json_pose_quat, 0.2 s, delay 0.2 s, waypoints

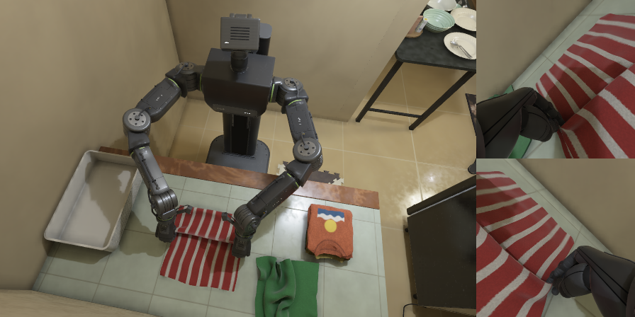R 664 -133 884, -17 0 -98, 98 0 -17, 0, tips 11 47 99, 18 39 104, 4 33 99, -11 44 103, -25 45 93. L 666 117 884, -18 1 -98, -98 3 18, 0, tips 11 -45 99, 18 -39 103, 2 -43 105, -11 -42 102, -25 -46 93. Base. Camera 826 125 1909, -46 -7 -89, -19 98 2
{"right": {"position": [0.664, -0.133, 0.884], "rotation": [0.062, -0.704, -0.705, 0.060], "gripper": 0.000, "thumb": [0.011, 0.047, 0.099], "index": [0.018, 0.039, 0.104], "middle": [0.004, 0.033, 0.099], "ring": [-0.011, 0.044, 0.103], "little": [-0.025, 0.045, 0.093]}, "left": {"position": [0.666, 0.117, 0.884], "rotation": [0.061, 0.694, -0.715, -0.064], "gripper": 0.000, "thumb": [0.011, -0.045, 0.099], "index": [0.018, -0.039, 0.103], "middle": [0.002, -0.043, 0.105], "ring": [-0.011, -0.042, 0.102], "little": [-0.025, -0.046, 0.093]}, "base": [0.000, 0.000, 0.000]}

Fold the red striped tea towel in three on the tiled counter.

{"right": {"position": [0.669, -0.133, 0.884], "rotation": [0.062, -0.703, -0.705, 0.064], "gripper": 0.044, "thumb": [0.014, 0.006, 0.104], "index": [0.018, 0.068, 0.104], "middle": [0.003, 0.059, 0.105], "ring": [-0.010, 0.061, 0.102], "little": [-0.024, 0.064, 0.092]}, "left": {"position": [0.670, 0.117, 0.884], "rotation": [0.063, 0.691, -0.718, -0.064], "gripper": 0.040, "thumb": [0.013, -0.012, 0.105], "index": [0.017, -0.065, 0.105], "middle": [0.003, -0.061, 0.105], "ring": [-0.010, -0.061, 0.102], "little": [-0.024, -0.063, 0.092]}, "base": [0.001, 0.000, 0.000]}
